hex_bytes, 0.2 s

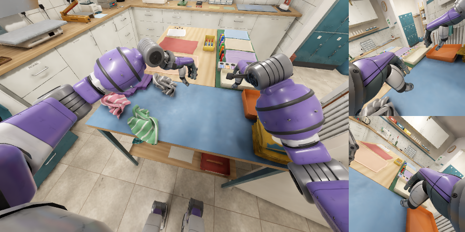R 264 318 427, 9 94 33, 23 -34 91, 30, tips 15 24 124, 21 70 126, 4 70 125, -13 70 122. L 73 328 448, 36 93 1, -65 26 -71, 30, tips 15 -25 125, 21 -69 125, 4 -69 125, -13 -70 122. Base. Camera 501, 0 80 60, 100 0 0

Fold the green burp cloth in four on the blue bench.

800800800800800800AFC800800800800800800800800800800800800800800800800800800AF48008008008008008008008008008008008008F5977801
